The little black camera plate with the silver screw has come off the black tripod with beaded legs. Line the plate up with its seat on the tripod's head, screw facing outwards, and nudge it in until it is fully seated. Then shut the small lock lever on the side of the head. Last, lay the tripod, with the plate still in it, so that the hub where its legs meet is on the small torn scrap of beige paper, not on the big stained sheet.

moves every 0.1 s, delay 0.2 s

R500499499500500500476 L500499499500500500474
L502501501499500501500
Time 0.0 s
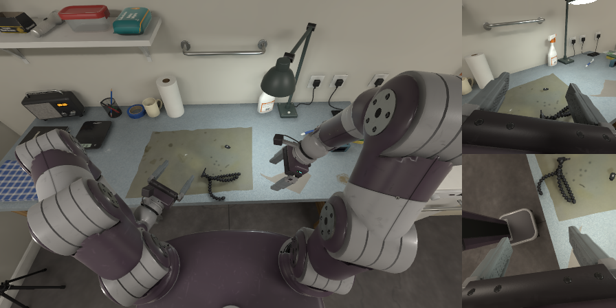C554 R536644331457590502508501600094e552538288 L454646337541507591587529459094e411580305

L503503504498501504500
R501500499 L506507509496502507500
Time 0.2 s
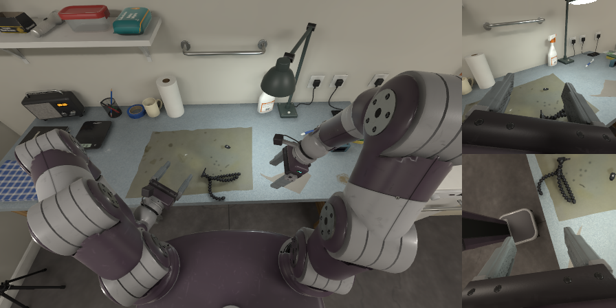C554 R536643331457590502508501600070e552538288 L454646337540507591587529459068e411580305

L510512515493502511500
L512515519491502514500
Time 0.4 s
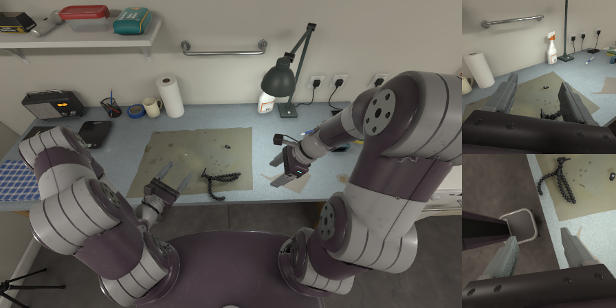C554 R536643331457590502508501600070e552538288 L455647339541512590584532457068e415578307

L513516521490502515500
L513517522490501516500
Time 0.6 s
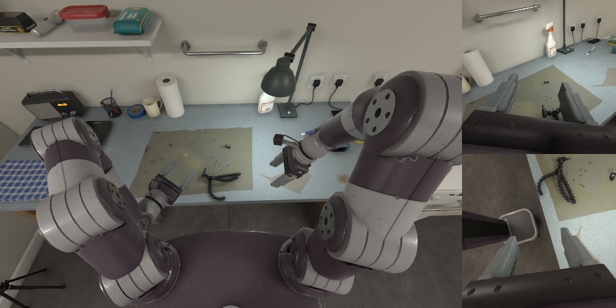C554 R536644331457590502508501600070e552538288 L458651344541521589580538454068e423574311

L513518523490499516500
L512519525490497516500
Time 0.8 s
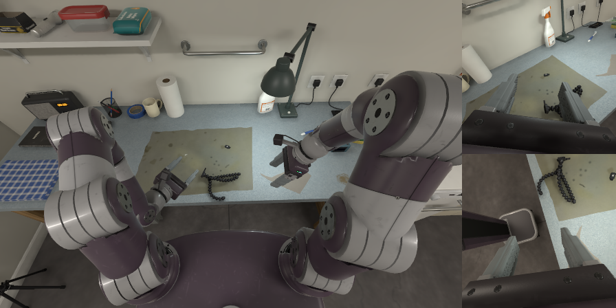C555 R536644331457590502508501600070e552538288 L461655349539532586575543450068e432569314

L513519527490496515500
R497502501501501501500 L514520530489494514500
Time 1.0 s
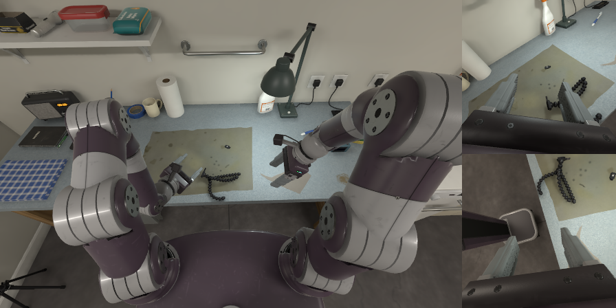C554 R536644331457590502508501600070e552538288 L463658353535540585572546448068e437568315

R492507505501502503500 L515522533489492514500
R485516512502504507500 L517522535490491512500
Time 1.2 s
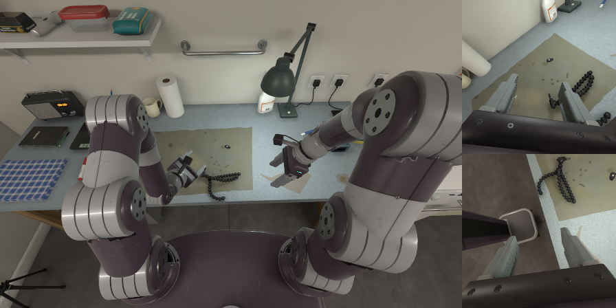C554 R536644331457590503508501600070e552538288 L465662360528549582568550447068e446566316

R477525520503506510500 L518523537490489509500
R471531524503508510500 L519524538490488505500
